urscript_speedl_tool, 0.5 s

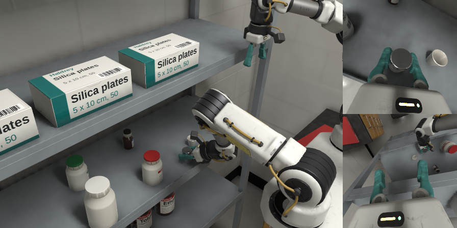R 272 425 971, 0 100 0, -71 0 -70, 72. L 55 807 948, -74 50 45, 52 0 85, 34. Camera 1889, 0 55 83, 100 0 0

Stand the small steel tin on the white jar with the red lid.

speedl(in_tool([-0.001, 0.000, 0.000, 0.00, 0.00, 0.00]), a=5) # right
rq_move(0) # right
speedl(in_tool([0.095, -0.035, -0.040, 0.07, -0.01, -0.03]), a=5) # left
rq_move(168) # left
